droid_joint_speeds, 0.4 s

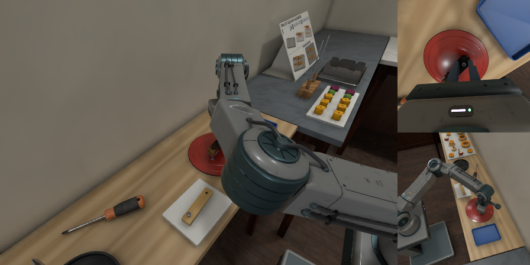R joints -36 74 -92 97 74 90 165, 577 -107 63, 0 1 -100, -73 -69 -1, 21. Torso joints 482. Base. Camera 340 392 507, 44 -64 -63, -83 -55 -2

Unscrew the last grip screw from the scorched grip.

[0.00, -0.10, 0.10, 0.00, -0.10, -0.12, -1.33, 0.97, 0.000, 0.000, 0.000, 0.000]
